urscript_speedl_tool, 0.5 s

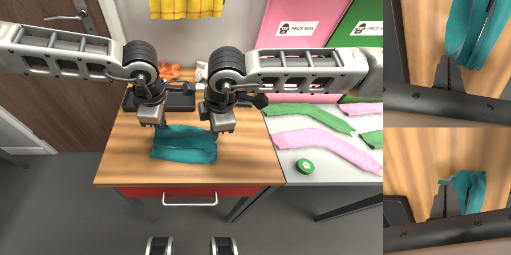R 65 375 288, 3 99 16, 15 15 -98, 2. L -85 375 308, 3 99 15, -12 16 -98, 2. Base. Head 0 52. Camera 1248, 0 79 62, 100 0 0

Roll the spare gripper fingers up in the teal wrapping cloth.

speedl(in_tool([-0.012, 0.037, -0.020, 0.06, 0.03, 0.01]), a=5) # right
rq_move(255) # right
speedl(in_tool([-0.001, 0.035, -0.020, 0.06, 0.00, 0.00]), a=5) # left
rq_move(255) # left
set_base([0.000, 0.000, 0.000])
set_head([0.00, 0.00])
